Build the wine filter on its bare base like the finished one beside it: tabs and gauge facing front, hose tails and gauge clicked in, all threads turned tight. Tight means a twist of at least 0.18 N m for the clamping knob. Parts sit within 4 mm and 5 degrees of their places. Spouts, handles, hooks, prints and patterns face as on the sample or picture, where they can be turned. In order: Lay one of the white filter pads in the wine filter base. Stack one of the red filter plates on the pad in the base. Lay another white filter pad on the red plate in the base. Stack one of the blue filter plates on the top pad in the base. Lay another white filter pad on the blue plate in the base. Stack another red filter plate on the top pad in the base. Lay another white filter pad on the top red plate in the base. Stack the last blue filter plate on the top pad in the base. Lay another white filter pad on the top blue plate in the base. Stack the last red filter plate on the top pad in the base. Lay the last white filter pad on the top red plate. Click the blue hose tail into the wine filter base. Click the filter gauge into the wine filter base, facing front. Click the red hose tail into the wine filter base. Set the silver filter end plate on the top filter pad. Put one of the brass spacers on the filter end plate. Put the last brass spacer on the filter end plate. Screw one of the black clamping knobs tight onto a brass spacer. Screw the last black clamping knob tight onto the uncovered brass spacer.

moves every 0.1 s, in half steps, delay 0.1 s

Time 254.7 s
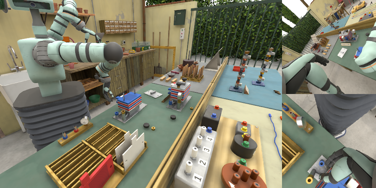C526 R450599437554562444447577534030t513518605i518560605m503561606e467521398 L420521481498600501415499447080t513510603i518411604m503410605e370455533

R526480425503506534500
R530478421504506532500
R533476415506508534500
R535476409506508534500
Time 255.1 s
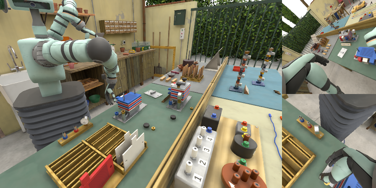C526 R456596420533577445430559540030t513518605i518560605m503561606e458513373 L420521480498600501415499447080t513510603i518411604m503410605e370455533

R539476407507508529500
R539476407509506526500
R540476406512506526500
R540476406512506523500
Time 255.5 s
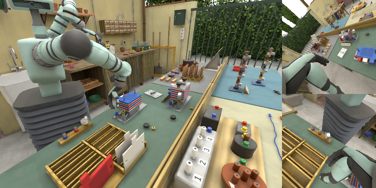C526 R465591399511586451422538549030t513518605i518560605m503561606e447508359 L420521480498600501415499447080t513510603i518411604m503410605e370455533

R540476406514504520500
R540478406516502519500
R542482404518502515500
R542486404520502514500
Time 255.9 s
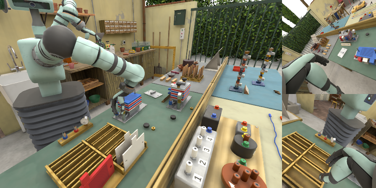C526 R474587378497593463419519556030t513518605i518560605m503561606e441506354 L420521480498600501415499447080t513510603i518411604m503410605e370455533

R542496410520500514500
R540506419520500514500e532524524
R527518447514498512500
R512522476506498508500
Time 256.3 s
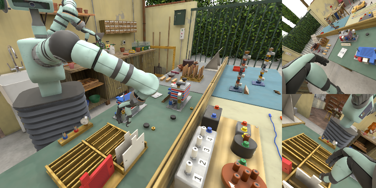C526 R482589361487597478419502559030t513518605i518560605m503561606e446511358 L420521480498600501415499447080t513510603i518411604m503410605e370455533

R502514494502498504500
hold
hold
R494498500
